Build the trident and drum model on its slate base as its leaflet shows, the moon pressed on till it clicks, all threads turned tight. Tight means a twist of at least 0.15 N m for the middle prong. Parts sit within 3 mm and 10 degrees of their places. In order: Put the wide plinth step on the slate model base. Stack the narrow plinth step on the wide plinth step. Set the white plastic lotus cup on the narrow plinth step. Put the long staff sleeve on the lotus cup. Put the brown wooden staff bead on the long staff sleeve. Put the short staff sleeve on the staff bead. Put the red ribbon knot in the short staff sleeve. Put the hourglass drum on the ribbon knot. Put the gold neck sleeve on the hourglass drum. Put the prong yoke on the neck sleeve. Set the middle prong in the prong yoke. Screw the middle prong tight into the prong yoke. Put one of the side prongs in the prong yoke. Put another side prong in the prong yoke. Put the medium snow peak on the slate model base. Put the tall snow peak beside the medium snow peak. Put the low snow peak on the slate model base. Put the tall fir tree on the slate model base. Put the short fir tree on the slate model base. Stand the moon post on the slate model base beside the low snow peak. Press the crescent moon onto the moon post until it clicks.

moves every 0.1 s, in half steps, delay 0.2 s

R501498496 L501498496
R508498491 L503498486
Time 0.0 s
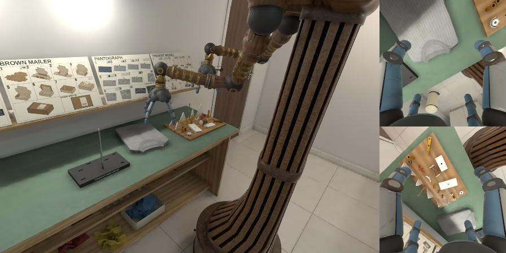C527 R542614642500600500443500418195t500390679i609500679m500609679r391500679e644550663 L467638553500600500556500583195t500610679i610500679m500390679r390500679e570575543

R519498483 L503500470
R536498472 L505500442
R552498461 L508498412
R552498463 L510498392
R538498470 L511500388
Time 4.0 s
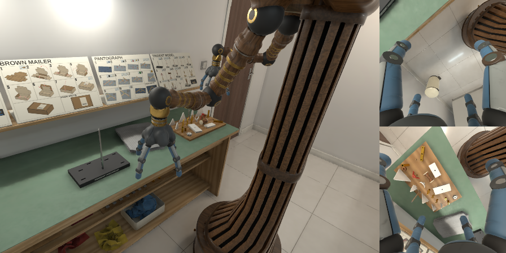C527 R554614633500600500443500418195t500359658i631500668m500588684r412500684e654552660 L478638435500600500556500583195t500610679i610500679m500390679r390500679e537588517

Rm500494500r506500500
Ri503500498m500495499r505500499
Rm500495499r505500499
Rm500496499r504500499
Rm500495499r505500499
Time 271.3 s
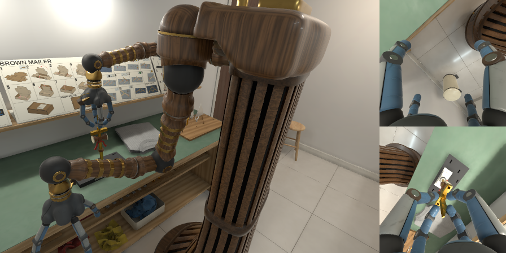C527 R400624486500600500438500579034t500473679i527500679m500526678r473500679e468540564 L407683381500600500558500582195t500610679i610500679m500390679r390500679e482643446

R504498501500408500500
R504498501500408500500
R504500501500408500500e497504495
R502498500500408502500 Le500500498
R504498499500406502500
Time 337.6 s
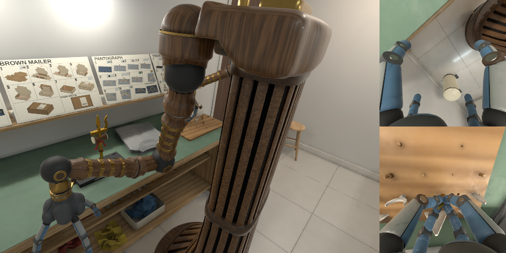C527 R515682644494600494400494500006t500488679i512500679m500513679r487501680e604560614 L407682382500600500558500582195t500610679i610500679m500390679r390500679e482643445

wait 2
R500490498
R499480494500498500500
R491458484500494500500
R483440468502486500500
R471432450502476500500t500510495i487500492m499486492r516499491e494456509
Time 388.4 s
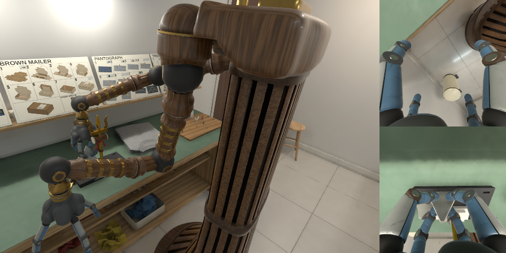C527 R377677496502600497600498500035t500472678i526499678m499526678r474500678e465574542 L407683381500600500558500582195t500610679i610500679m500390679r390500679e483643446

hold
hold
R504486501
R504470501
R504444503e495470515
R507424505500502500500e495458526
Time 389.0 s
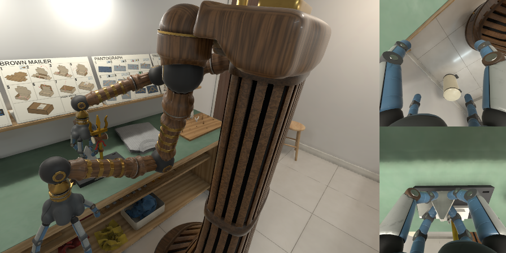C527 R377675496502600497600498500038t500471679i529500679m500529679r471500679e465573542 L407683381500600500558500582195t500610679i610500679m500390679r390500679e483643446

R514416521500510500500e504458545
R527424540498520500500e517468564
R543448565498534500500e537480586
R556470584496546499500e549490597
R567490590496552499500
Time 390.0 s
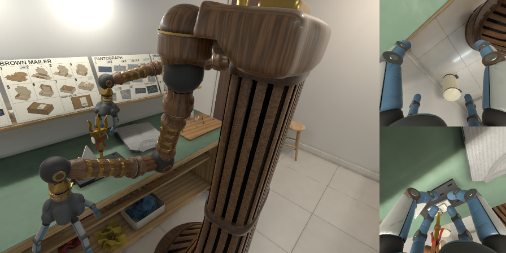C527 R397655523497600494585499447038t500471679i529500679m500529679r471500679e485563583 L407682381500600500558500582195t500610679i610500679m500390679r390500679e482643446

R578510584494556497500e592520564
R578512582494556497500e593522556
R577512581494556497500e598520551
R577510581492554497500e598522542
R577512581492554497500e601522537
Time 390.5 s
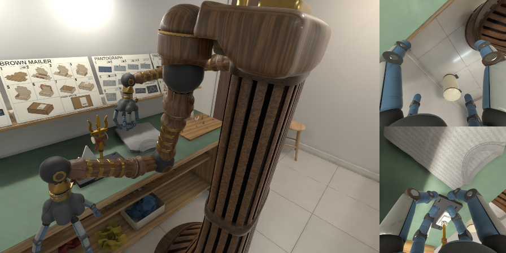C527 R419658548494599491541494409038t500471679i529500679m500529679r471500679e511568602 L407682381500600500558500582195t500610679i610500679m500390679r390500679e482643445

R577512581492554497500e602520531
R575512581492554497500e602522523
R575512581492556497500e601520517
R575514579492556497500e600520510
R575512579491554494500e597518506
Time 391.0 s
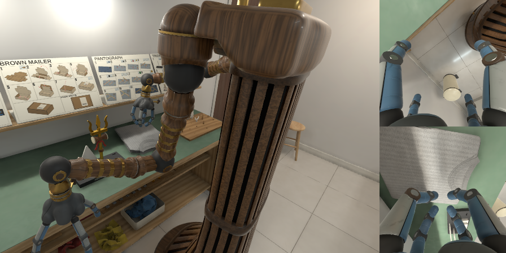C527 R439661571490599488490487401038t500471679i529500679m500529679r471500679e541574613 L407682381500600500558500582195t500610679i610500679m500390679r390500679e482643445

R575512581491554494500e593516501
R574512583491554494500e588516496
R572512582491552494500e585516491
R570512582491552496500e577516488
R568512584491554494500e570514486
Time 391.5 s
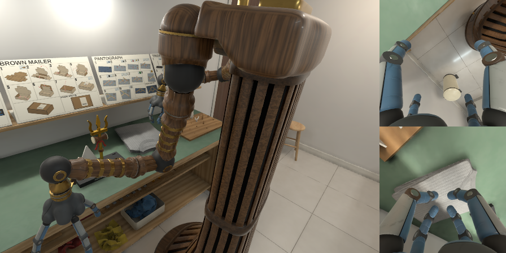C527 R459665594487598485441480421038t500471679i529500679m500529679r471500679e569579614 L407682382500600500558500582195t500610679i610500679m500390679r390500679e482643445

R566512585489554494500e560512485
R563512589489552494500e550510485
R559510590489550494500e539506489
R553510589491548494500e526506491
R547512588491544494500e513506494
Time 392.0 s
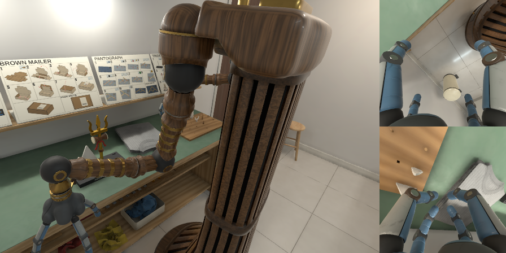C527 R477669618483597482410477462038t500471679i529500679m500529679r471500679e589583610 L407682382500600500558500582195t500610679i610500679m500390679r390500679e482643446

R537514576493538495500e503506496
R526516560494530497500e494506499
R515514539496518497500
R510510524498510498500
R504506511500506498500
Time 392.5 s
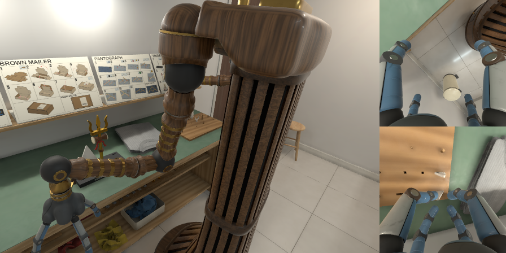C527 R487673639480596480402480498038t500471679i529500679m500529679r471500679e593584608 L407682382500600500558500582195t500610679i610500679m500390679r390500679e482643445

hold
R500498498
hold
hold
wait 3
R501498496
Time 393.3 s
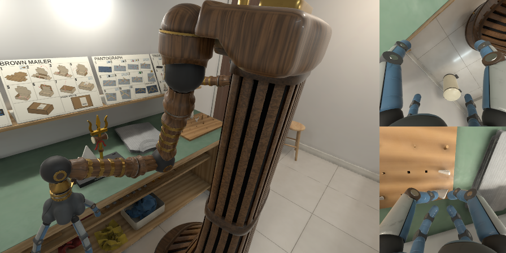C527 R488675641481596480402481501038t500471679i529500679m500529679r471500679e592585608 L407682382500600500558500582195t500610679i610500679m500390679r390500679e482643446

R499498494
R497498493
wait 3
R501504496t500504500i495500500m500497500r504500500
R501516496t500505500m500495500r505500500
R499532496t500501500i498500500m500499500r501500500
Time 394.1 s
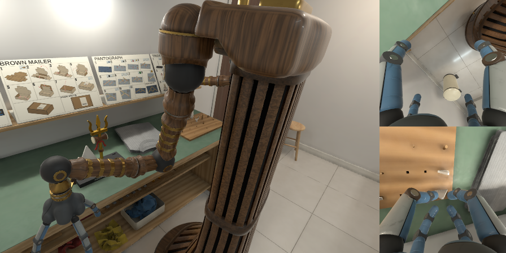C527 R487675641481596480402481501038t500471679i529500679m500529679r471500679e592585608 L407682382500600500558500582195t500610679i610500679m500390679r390500679e482643446

R498544498t500504498i493500497m500494497r506500497
R500548498t500501500i499500500m500498500r502500500
R501542496t500504498i494500497m500495498r505500498e487518494
R501528496t500507497i490500495m500491496r509500496e492510497
R500514498t500499501i502500501m500501501r499500501e494506497
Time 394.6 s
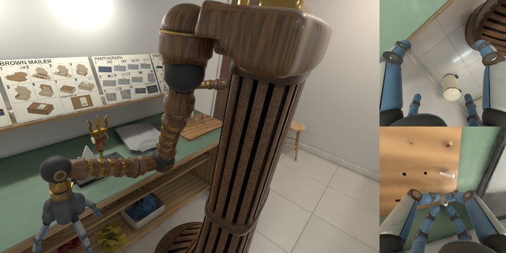C527 R487684641481596480402481501027t500476678i523500678m500523677r477500677e589590606 L407682382500600500558500582195t500610679i610500679m500390679r390500679e482643446

R500506498e494502499
hold
hold
hold
Rt500505500i495500500m500496500r504500500
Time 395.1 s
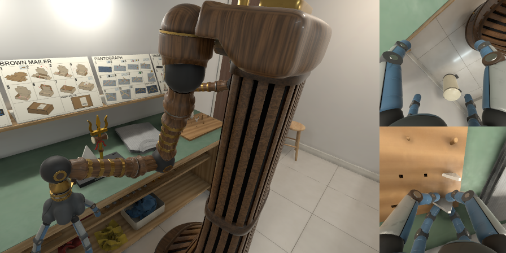C527 R487689641481596480402481501028t500476679i524500679m500523678r477500679e588592606 L407682382500600500558500582195t500610679i610500679m500390679r390500679e482643445

hold
Rt500506500i495500500m500495500r505500500
Rt500505500i495500500m500495500r505500500
Rt500505500i495500500m500495500r505500500
Rt500506500i494500500m500495500r505500500
Rt500501500i497500500m500499500r501500500
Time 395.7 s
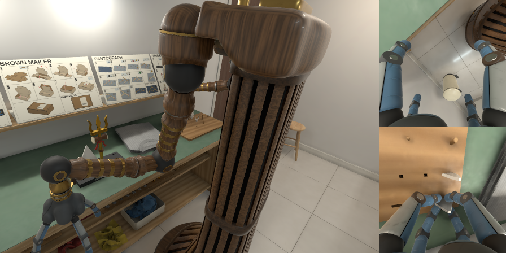C527 R487689641481596480402481501016t500483679i519500679m500519679r481500679e588592606 L407682382500600500558500582195t500610679i610500679m500390679r390500679e482643445

Rt500505497i493500496m500493496r507500496
Rt500509493i487500491m501486491r514499491
Rt500513492i483501489m501482489r518499489
Rt500511493i486503491
Rt500510494i488504493m503486492r515496491
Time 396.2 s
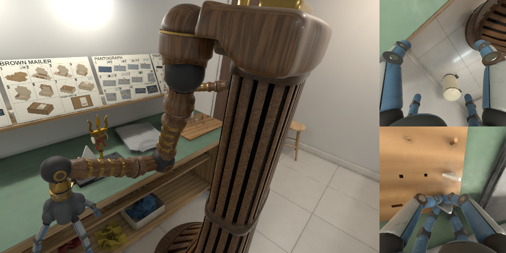C527 R487689641481596480402481501008t500487678i513499678m498514678r485502678e588592606 L407682382500600500558500582195t500610679i610500679m500390679r390500679e482643445

hold
hold
R501488496
R497478493
R490462480i488505493m504486492r515495491
R478448463
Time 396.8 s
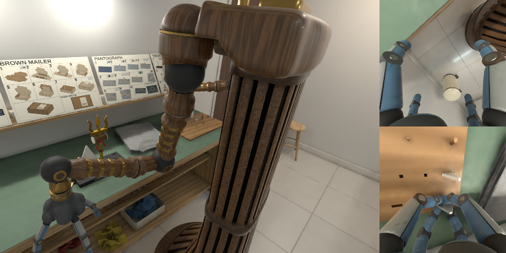C527 R487688641481596480402481501007t500487678i512498677m498513677r486502677e589591606 L407682382500600500558500582195t500610679i610500679m500390679r390500679e482643445

R462446442e499486508
R449454422i488506492r515493491e488490508
R443464410e479498506
R439472409e469504504
R438480407e463508503
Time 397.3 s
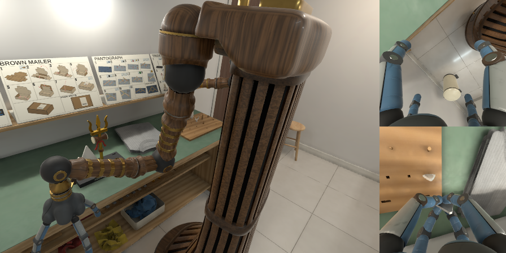C527 R479677629481596481402481502007t500487678i512498677m498513677r486502677e589588608 L407682382500600500558500582195t500610679i610500679m500390679r390500679e482643445

R438484405t499510494i488507493m505486491r515492491e457510502
R438488405500500502500e451514499
R438490405e447514498
R438492405e440516497
R438494405e436516494
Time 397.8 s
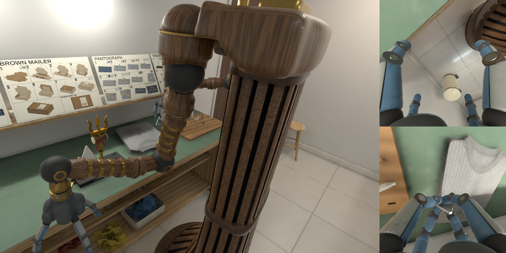C527 R463672604481596481402481502007t500487678i512499677m498513677r486501677e579590608 L407682382500600500558500582195t500610679i610500679m500390679r390500679e482643446

R438496405t499510494i488508493m506486492r515491491e430516493
R438498405e427516490
R438498405e425518486
R438498405e422516482
R440500406t499510494i489509493r515490491e420516479
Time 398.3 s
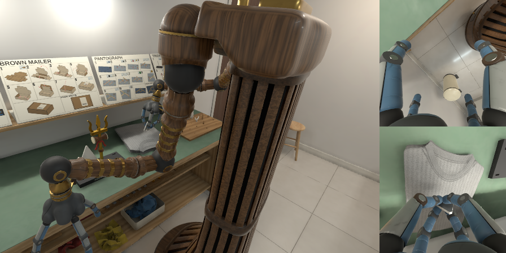C527 R447671581481596481402481502007t500487678i512499677m498513677r486501677e562594607 L407682382500600500558500582195t500610679i610500679m500390679r390500679e483643446

R440502406e419516475
R438502407t499510494e418514473
R438500407t499510494i489510494m507486492e416510468
R440502406t499510494e415510462
R440504406t499510494i489510493e416508458
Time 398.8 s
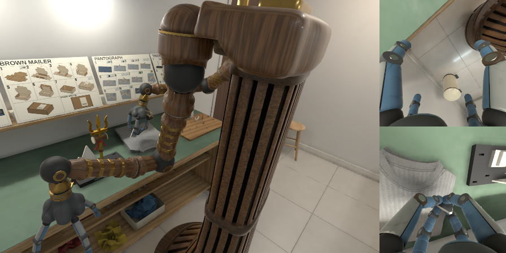C527 R428671553481596481402481502007t500487678i512499677m498513677r486501677e540598601 L407682382500600500558500582195t500610679i610500679m500390679r390500679e483643446

R440508406498498502500t499510494m507485491e417508454
R440510408t499510494e418506450
R441514412t498510494e422506447
R444518416t498510494e427506444
R454522428t498510494e440506448
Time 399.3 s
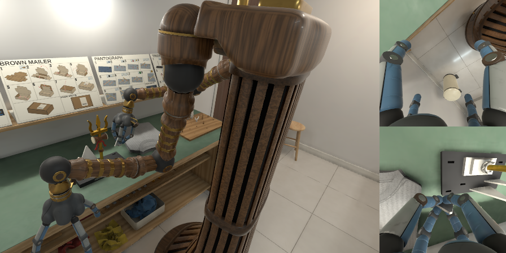C527 R413673530482596480402481501007t500487678i512499677m499514677r486501677e517599589 L407682381500600500558500582195t500610679i610500679m500390679r390500679e483643446

R465526445t498511494m508485491
R480522466t498511494
R489516482t498511494
R497508495t498511494r515489491
R500502500t498511494
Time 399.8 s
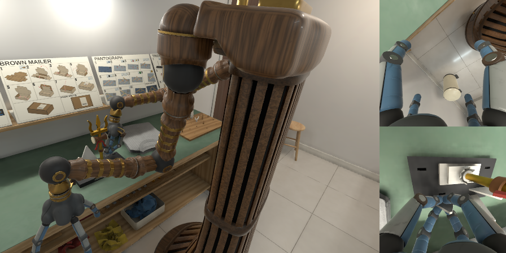C527 R400680509482596480402482501007t500487678i512499677m499514677r486501677e502601576 L407683381500600500558500582195t500610679i610500679m500390679r390500679e483643446

R502500500t498511494
Rt498511493
Rt498511493
Rt498511493m509485491
Rt498511494
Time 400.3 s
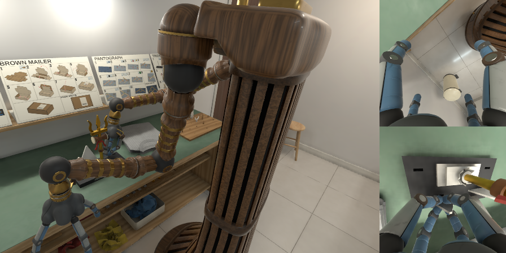C527 R399682508481596480402481501007t500487678i512499677m499514677r486501677e502602575 L407683381500600500558500582195t500610679i610500679m500390679r390500679e483643446

Rt498511494
R504498503t498511494
R505498505t498511493
Rt498511493
Rt498511493
Rt498511494
Rt498511494
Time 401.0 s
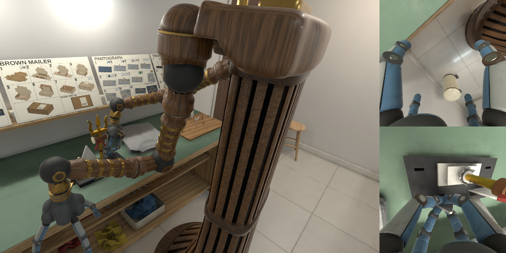C527 R399682509481596480402481501007t500487678i512499677m499514677r486501677e503602575 L407682381500600500558500582195t500610679i610500679m500390679r390500679e483643446

Rt498511494m509485491
Rt498511493
Rt498511493
Rt498511493
Rt498511493m510485491
Rt498511493
R504500499500502502500t498511493
R504504499t498511494
R506506499499502504500t498511494
R506508499t498511494
R504512499499502504500t498511493
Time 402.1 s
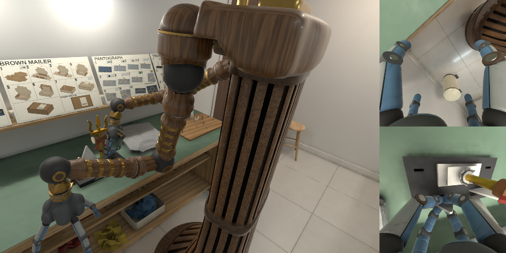C527 R399682509480596480402480502007t500487678i513499677m499514677r486501677e503603575 L407683381500600500558500582195t500610679i610500679m500390679r390500679e482643446

R504514501t497511493
R504516501t497511493
R502514500t497511493
R502516498t497511494
R502516498t497511494
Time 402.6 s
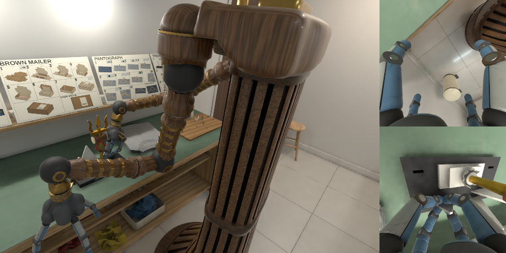C527 R400685509477595480403477503007t500488677i512499677m499514677r487502677e505605575 L407682381500600500558500582195t500610679i610500679m500390679r390500679e483643446

Rt500510495i486501492m501485492r515498492
hold
hold
R502510498
hold
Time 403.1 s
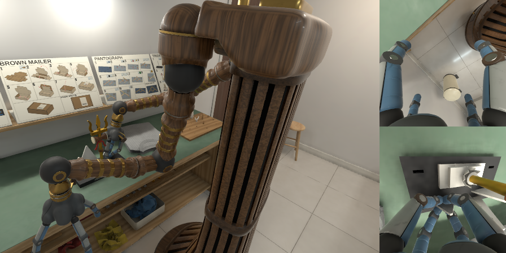C527 R400686509477595479403477503006t500488677i512498676m498514678r487503677e506605575 L407683381500600500558500582195t500610679i610500679m500390679r390500679e483643446

hold
hold
hold
hold
Ri487503493m502485491r515495491
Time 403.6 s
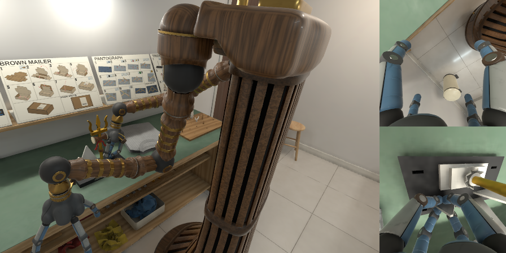C527 R400688509477595480403477503006t500488678i511498676m498514678r487503678e506606574 L407682381500600500558500582195t500610679i610500679m500390679r390500679e482643446

R504498499
hold
hold
R502496498
R502492498
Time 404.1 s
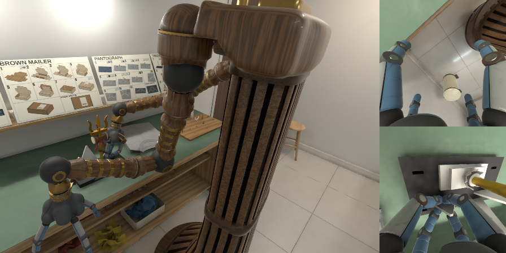C527 R400688509477595480403477503006t500488678i511498677m498514678r487503678e506606574 L407682381500600500558500582195t500610679i610500679m500390679r390500679e482643446

R502486498500500498500
R502480498t500510494i487504492m503485491r515495491e487484504
R500482500500500498500
R502488502
R502494500
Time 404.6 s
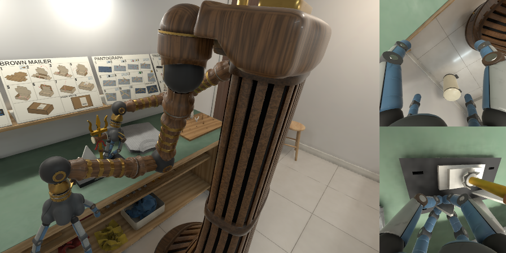C527 R400685508478596480402478503006t500488678i511498677m498514678r487503677e505604575 L407682381500600500558500582195t500610679i610500679m500390679r390500679e483643446

hold
hold
Ri487505492r515494491
hold
hold
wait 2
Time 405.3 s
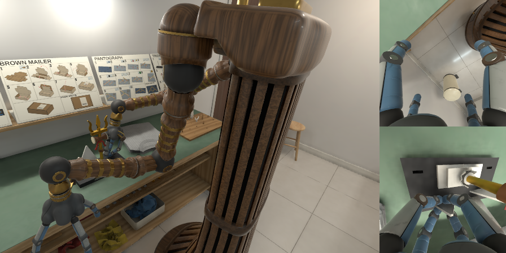C527 R400684508479596480402479503006t500488678i511498677m498514678r487503677e504603575 L407682381500600500558500582195t500610679i610500679m500390679r390500679e483643446

hold
R504500501
R504504501500500498500
R502508502498500498500
R502512502498500498500i488506492r515493491
R504514503
R502512500
R502508500
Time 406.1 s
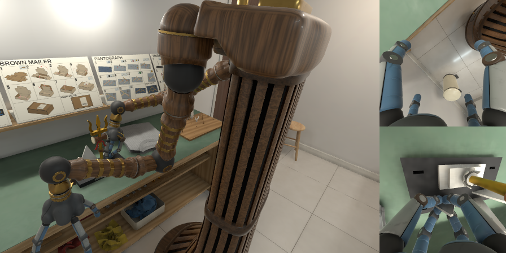C527 R400686509481596479402481503006t500488678i511498677m498514678r487503677e503604574 L407683381500600500558500582195t500610679i610500679m500390679r390500679e483643446

R502510500
R502510500
hold
hold
hold
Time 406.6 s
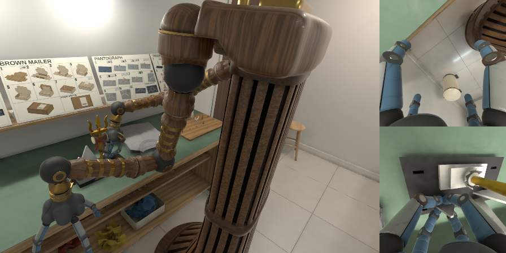C527 R400687509480596479402481503006t500488677i511499676m498514678r487503677e504604574 L407682381500600500558500582195t500610679i610500679m500390679r390500679e483643446

hold
R504506499i488506493m504485491r515492491
R504502499
R504494499502502500500
R502488498504502501500
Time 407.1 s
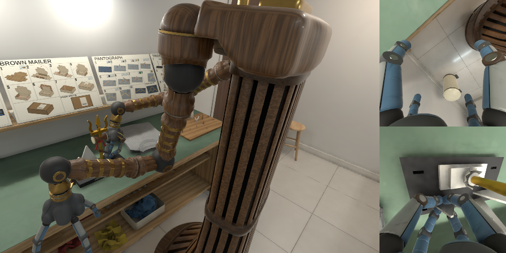C527 R400687509481596479402481503006t500488677i511499676m498514678r487503677e504604574 L407683381500600500558500582195t500610679i610500679m500390679r390500679e483643446

R502484498504502503500
R505486497504502503500
R504492499
hold
hold
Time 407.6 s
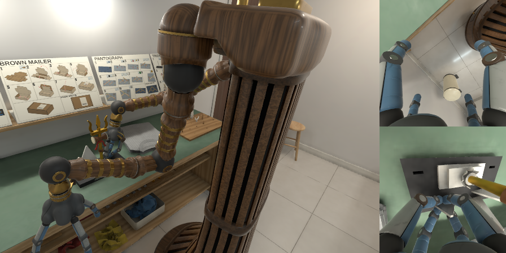C527 R400685508479596483402479504006t500488677i511499676m498514678r487503677e504604574 L407682381500600500558500582195t500610679i610500679m500390679r390500679e483643446

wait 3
Rt499510494i488507493m505485491r515491491
hold
hold
R502502500
R504506501
R504512499500500502500
R504516499
